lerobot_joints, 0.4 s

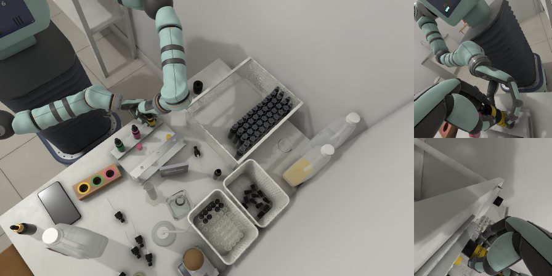R joints 53 0 -66 76 -17 -44 2, 517 208 45, 95 6 -30, -7 100 0, 18, tips 12 21 105, 20 52 105, 5 51 106. L joints 83 53 -77 70 158 -103 -72, 523 203 91, -1 2 -100, 68 74 1, 14, tips 13 -27 104, 20 -54 105, 5 -52 104. Torso joints 187. Base. Camera 917 9 928, -23 32 -92, 66 74 9
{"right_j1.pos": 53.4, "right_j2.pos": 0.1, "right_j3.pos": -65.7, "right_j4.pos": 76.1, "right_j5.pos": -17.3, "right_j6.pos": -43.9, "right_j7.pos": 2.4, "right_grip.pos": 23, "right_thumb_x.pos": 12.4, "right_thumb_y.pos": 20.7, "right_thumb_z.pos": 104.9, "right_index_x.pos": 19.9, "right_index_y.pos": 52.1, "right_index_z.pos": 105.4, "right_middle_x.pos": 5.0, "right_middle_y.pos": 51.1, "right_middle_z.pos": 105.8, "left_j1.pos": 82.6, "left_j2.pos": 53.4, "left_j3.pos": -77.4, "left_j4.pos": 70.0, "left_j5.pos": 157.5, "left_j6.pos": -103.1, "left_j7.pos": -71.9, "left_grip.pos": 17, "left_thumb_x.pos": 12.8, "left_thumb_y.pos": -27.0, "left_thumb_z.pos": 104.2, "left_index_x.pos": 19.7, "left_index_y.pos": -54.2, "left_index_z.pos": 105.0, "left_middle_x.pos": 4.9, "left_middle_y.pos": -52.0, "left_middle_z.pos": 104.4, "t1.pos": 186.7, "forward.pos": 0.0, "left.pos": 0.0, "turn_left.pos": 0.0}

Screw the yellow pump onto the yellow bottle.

{"right_j1.pos": 53.5, "right_j2.pos": 0.1, "right_j3.pos": -65.8, "right_j4.pos": 76.0, "right_j5.pos": -17.3, "right_j6.pos": -43.7, "right_j7.pos": 2.4, "right_grip.pos": 4, "right_thumb_x.pos": 13.3, "right_thumb_y.pos": 32.8, "right_thumb_z.pos": 101.9, "right_index_x.pos": 19.2, "right_index_y.pos": 47.4, "right_index_z.pos": 103.9, "right_middle_x.pos": 5.1, "right_middle_y.pos": 44.5, "right_middle_z.pos": 103.1, "left_j1.pos": 83.8, "left_j2.pos": 50.5, "left_j3.pos": -77.9, "left_j4.pos": 67.0, "left_j5.pos": 159.4, "left_j6.pos": -111.1, "left_j7.pos": -75.2, "left_grip.pos": 0, "left_thumb_x.pos": 12.8, "left_thumb_y.pos": -39.0, "left_thumb_z.pos": 101.2, "left_index_x.pos": 18.8, "left_index_y.pos": -46.7, "left_index_z.pos": 103.1, "left_middle_x.pos": 4.7, "left_middle_y.pos": -46.5, "left_middle_z.pos": 102.0, "t1.pos": 186.7, "forward.pos": 0.1, "left.pos": 0.1, "turn_left.pos": 0.0}
